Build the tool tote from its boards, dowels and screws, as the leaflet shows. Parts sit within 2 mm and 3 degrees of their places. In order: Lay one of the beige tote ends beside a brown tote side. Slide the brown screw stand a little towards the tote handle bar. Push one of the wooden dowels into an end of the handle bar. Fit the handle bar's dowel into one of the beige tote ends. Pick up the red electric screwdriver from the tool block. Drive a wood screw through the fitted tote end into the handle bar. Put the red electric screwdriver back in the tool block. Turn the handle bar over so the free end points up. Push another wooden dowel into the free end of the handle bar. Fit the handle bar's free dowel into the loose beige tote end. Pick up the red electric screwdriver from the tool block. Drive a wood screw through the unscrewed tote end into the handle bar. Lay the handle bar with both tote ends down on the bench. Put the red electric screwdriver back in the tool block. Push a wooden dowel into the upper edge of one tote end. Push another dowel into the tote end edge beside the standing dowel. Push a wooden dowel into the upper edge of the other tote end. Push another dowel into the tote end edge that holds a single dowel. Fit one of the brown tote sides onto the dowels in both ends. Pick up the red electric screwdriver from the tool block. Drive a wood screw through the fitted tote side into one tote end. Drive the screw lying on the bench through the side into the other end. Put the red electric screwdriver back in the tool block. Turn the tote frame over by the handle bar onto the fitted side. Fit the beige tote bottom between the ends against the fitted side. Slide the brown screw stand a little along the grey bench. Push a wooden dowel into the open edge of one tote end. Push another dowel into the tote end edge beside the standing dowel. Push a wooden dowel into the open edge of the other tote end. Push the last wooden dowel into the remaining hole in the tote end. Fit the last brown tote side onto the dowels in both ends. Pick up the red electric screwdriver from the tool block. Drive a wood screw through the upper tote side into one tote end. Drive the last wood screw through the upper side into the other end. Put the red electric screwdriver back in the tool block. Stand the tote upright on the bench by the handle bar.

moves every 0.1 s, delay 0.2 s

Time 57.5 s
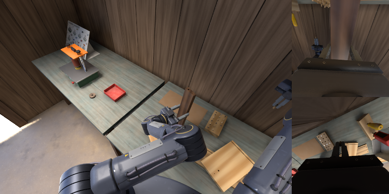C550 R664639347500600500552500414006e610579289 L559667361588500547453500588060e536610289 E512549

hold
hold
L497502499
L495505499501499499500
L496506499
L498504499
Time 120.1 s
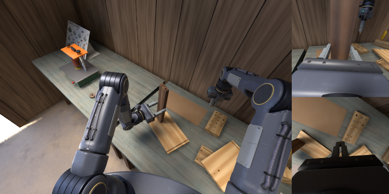C550 R594659367500600500598500479006e584565297 L528669371587499549549500413060e474591336 E512549

R458469499500500500500
R462473499
R465475499
R461472499
R454465500
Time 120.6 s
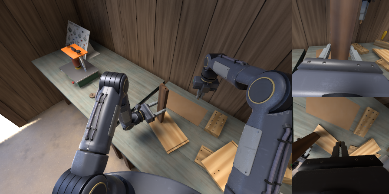C550 R572644367501600500598500479006e574557293 L528669371587499549549500413060e474591336 E512549

R448462500
R447462499
R447462499
R447462499
R452467499
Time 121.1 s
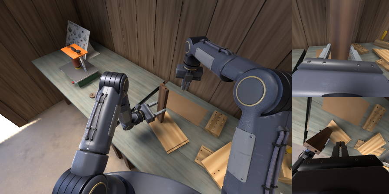C550 R546624367500600500598500479006e562553291 L528669371587499549549500413060e474591336 E512549

R461475499
R476492499
R489508499
R498511499
hold
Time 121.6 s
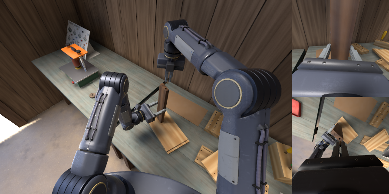C550 R529615367501600500598499479006e553554292 L528669371587499549549500413060e474591336 E512549

hold
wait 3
R501499498
hold
R501500499
hold
